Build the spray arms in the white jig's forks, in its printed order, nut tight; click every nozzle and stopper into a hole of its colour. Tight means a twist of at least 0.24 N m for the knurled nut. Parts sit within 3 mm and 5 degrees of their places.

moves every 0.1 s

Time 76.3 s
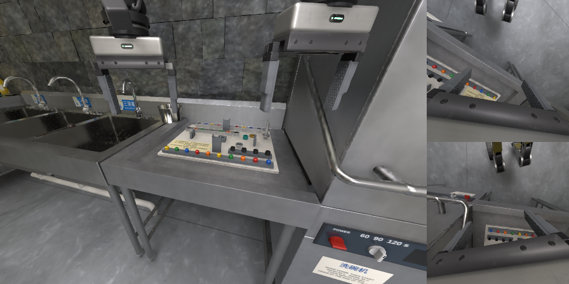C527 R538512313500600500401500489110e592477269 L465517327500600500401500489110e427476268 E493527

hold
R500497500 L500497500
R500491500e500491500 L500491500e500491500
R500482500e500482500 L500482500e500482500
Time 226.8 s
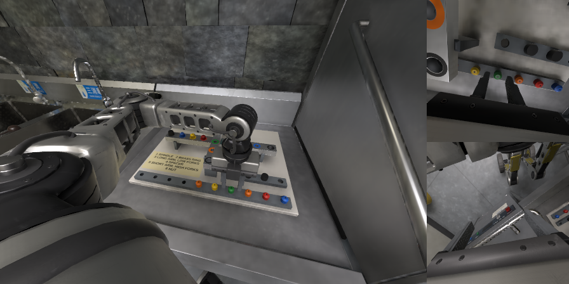C538 R582529218500600500423500564110e607509159 L515589315500600500598500479035e448541341 E540538

L500512500
L500507500
L500503500
L500501500
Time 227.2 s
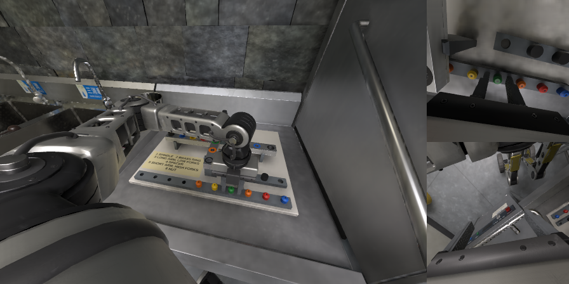C538 R582529218500600500423500564110e607509159 L515593315500600500598500479035e448542341 E540538

L500500500500500500465
hold
L500500500
hold
L500499500
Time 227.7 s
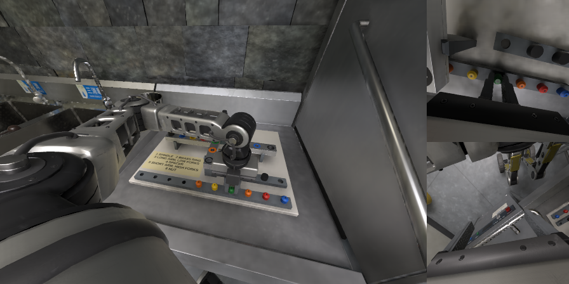C538 R582529218500600500423500564110e607509159 L515593315500600500598500479017e448542341 E540538

L500494500
L500487500
L500476500
L500466501
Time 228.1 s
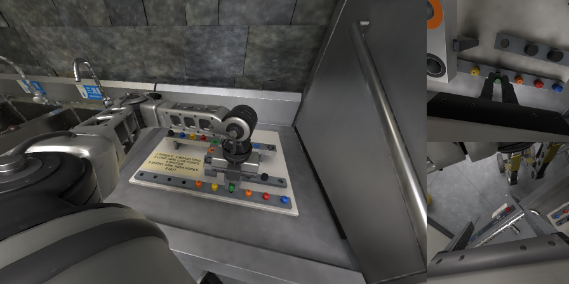C538 R582529218500600500423500564110e607509159 L515587315500600500598500479017e448540341 E540538

L497460509
L494460519
L489470532
L485480542
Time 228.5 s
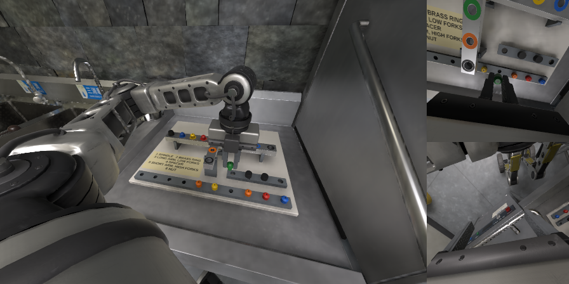C538 R582530218500600500423500564110e607509159 L513571323500600500598500479017e445533341 E540538

L484485547
L484487547
L485490544
L487494538
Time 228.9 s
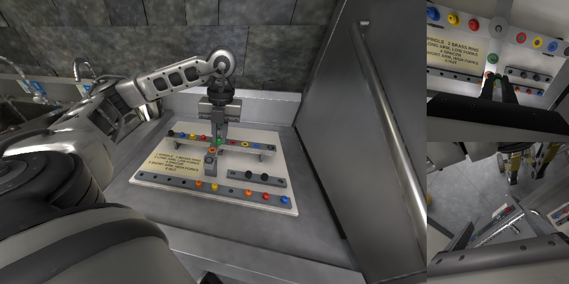C538 R582529218500600500423500564110e607509159 L506565343500600499598500479017e437531339 E540538

L492503523
L497510509
L500508502
hold
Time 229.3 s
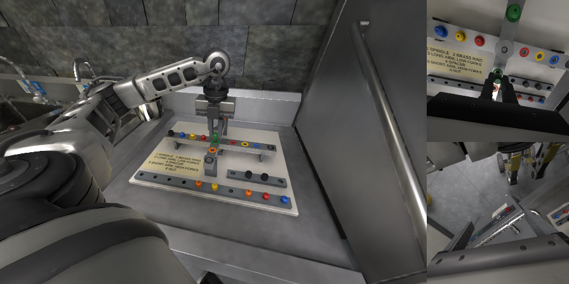C538 R582529218500600500423500564110e607509159 L504567349500600500598500479017e435532338 E540538

hold
L500503500
L500506500
L500509500
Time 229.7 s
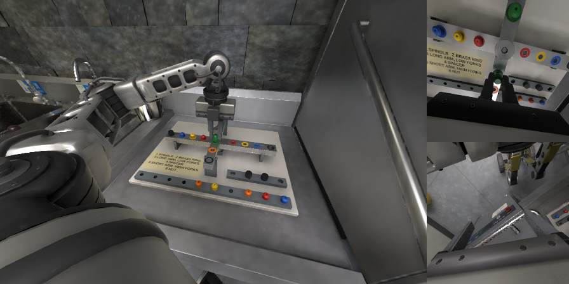C538 R582529218500600500423500564110e607509159 L504569349500600500598500479017e435532338 E540538

L500511500
L500513500
L500518500
L500519500
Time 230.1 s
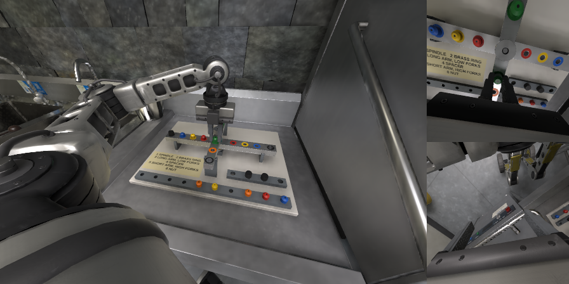C538 R582530218500600500423500564110e607509160 L504571350501600501598499479017e434533338 E540538

L500521500
hold
L500515500
L500510500
L500503500e502496501
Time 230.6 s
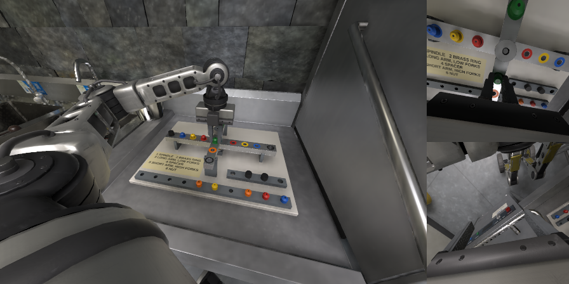C538 R582530218500600500423500564110e607509160 L504572350501600501598500479017e434534338 E540538

L501500500
L501498500
hold
hold
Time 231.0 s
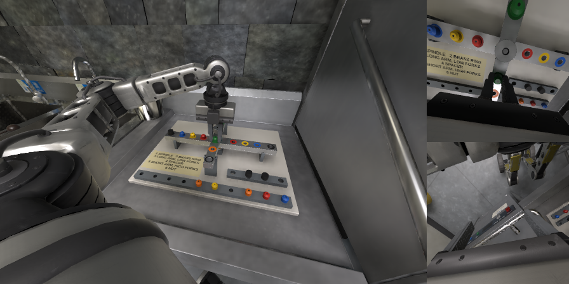C538 R582528218500600500423500564110e607508159 L503571349500600500598500479017e434532338 E540538

hold
R500501500 L500500500
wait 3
L500500500500500500515
hold
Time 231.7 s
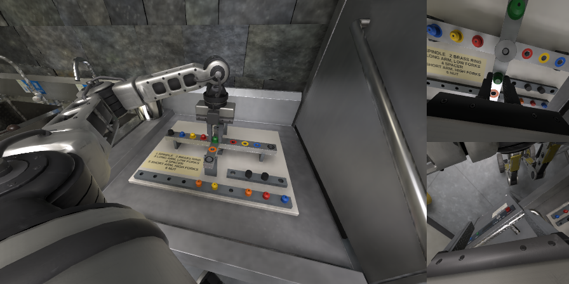C538 R582529218500600500423500564110e607509159 L503571350500600500598500479032e434532338 E540538

hold
hold
L500497500
L500491500
L499483496500500500503
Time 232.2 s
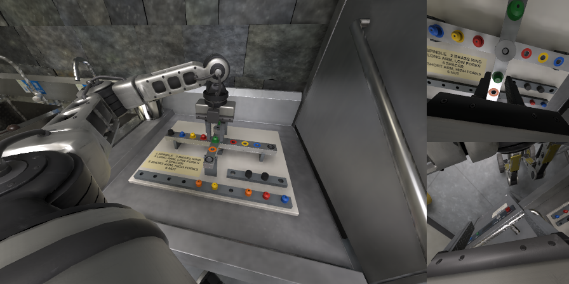C538 R582529218500600500423500564110e607509159 L503569350500600500598500479032e434531338 E540538

L494477486
L488478474
L482487462
L479497454
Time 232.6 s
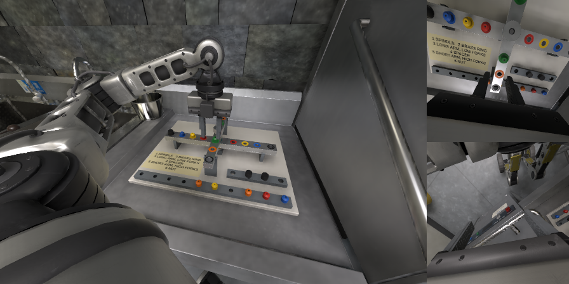C538 R582529218500600500423500564110e607509159 L499561339500600500598500479035e430529336 E540538

L478502451
L480510457
L487529472
L494544485
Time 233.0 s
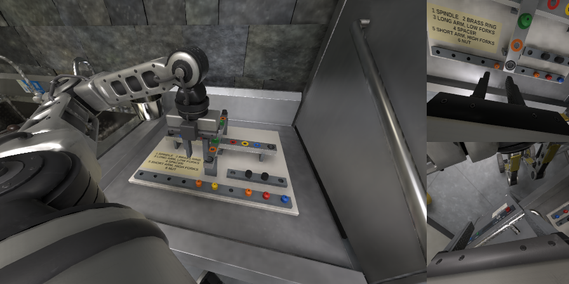C538 R582529218500600500423500564110e607509159 L491567322500600501598500479035e421530332 E540538

L498547494
L499540499
L500528500
L500516500
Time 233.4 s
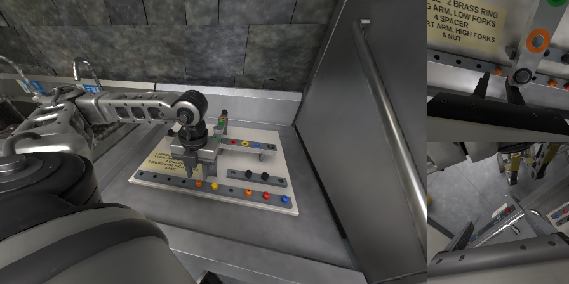C538 R582529218500600500423500564110e607509159 L490584320500600500598500479035e419534330 E540538

L500506500
hold
hold
L500503500
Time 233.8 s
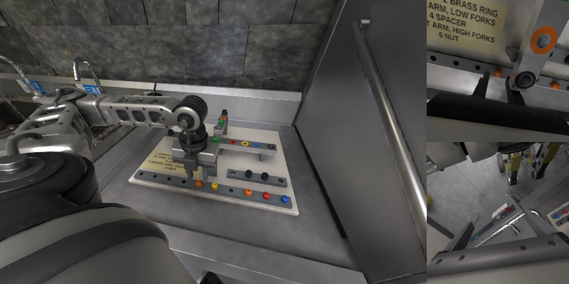C538 R582529218500600500423500564110e607509159 L490586320500600500598500479035e418534330 E540538

L501506501
L501511501
L500514500
L500512500
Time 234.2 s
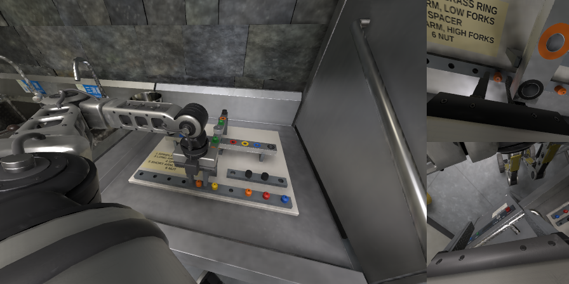C538 R582529218500600500423500564110e607509159 L490591320500600500598500479035e419535330 E540538

L500507500
L500503500
L500501500
hold
L500500500500501500465
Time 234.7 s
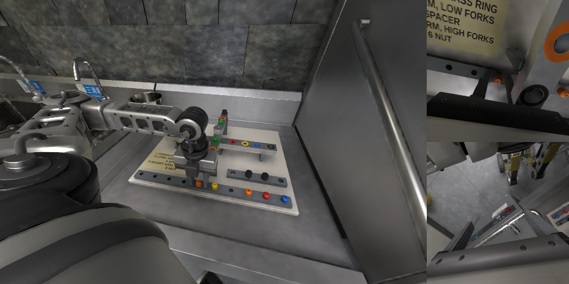C538 R582529218500600500423500564110e607509159 L490592320500600500598500479035e419536329 E540538

hold
L500500500500500500500
hold
L500497500
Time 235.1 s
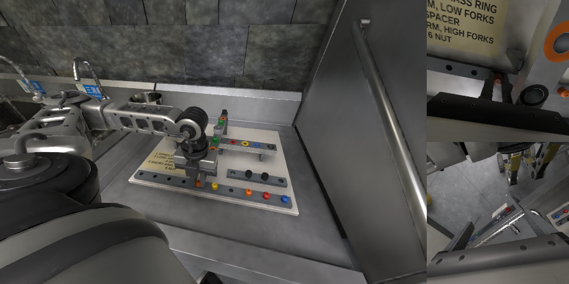C538 R582529218500600500423500564110e607509159 L490592320500600500598500478017e419536329 E540538

L500492500
L500483500
L500474500
L500464500
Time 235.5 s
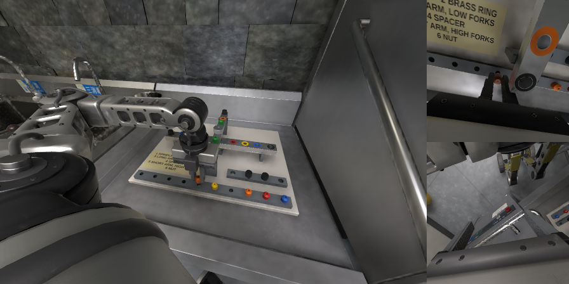C538 R582529218500600500423500564110e607509159 L490585320500600500598500478017e419534330 E540538

L500456500e504488504
Re500500501 L502453502e508487506
L504454506e513488507
L510466516
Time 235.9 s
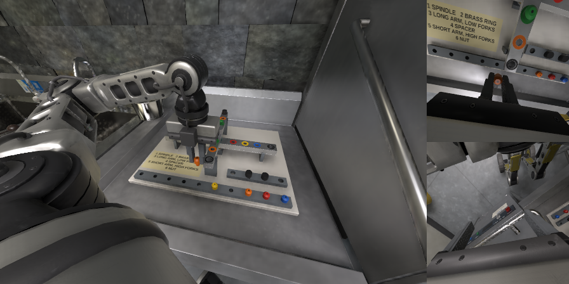C538 R582529218500600500423500564110e607509159 L491565321500600500598500478017e422529332 E540538

L519485530
L522501537
L520509535
L514512525
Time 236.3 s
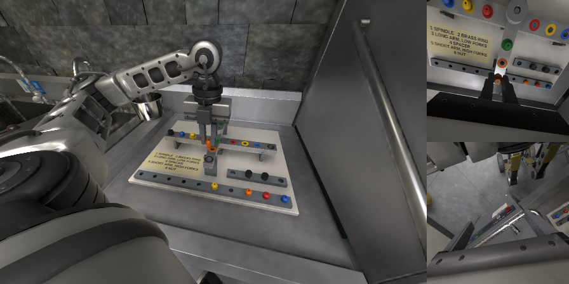C538 R582529218500600500423500564110e607509159 L499562335500600499598500478017e431529336 E540538

L507513512
L502511503
hold
hold
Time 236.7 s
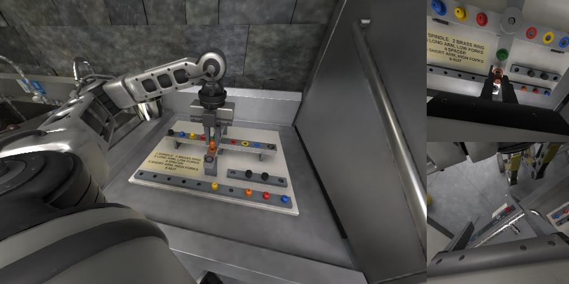C538 R582529218500600500423500564110e607509159 L501566338500600500598500478017e432531337 E540538

hold
L501503501
L500506502
L500509501
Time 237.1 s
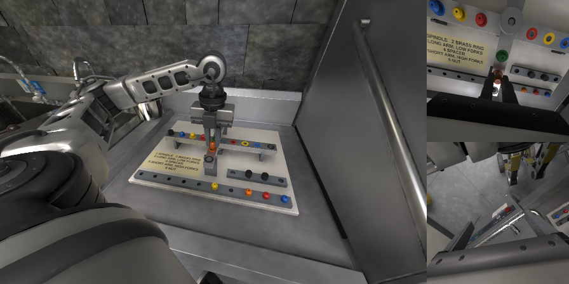C538 R582529218500600500423500564110e607509159 L501568339500600500598500478017e431531337 E540538

L500511500
L501513501
L501517501
L500518501
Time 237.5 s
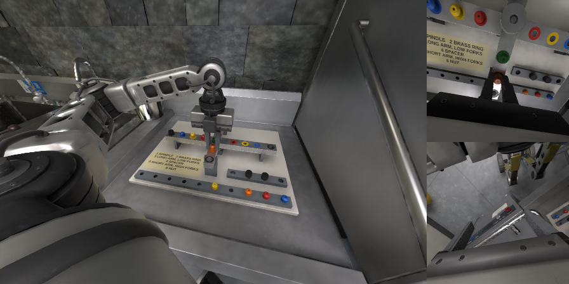C538 R582529218500600500423500564110e607509160 L501571339500600500598500478017e431532337 E540538

L500519501
L500517500
L500516500
L501510500
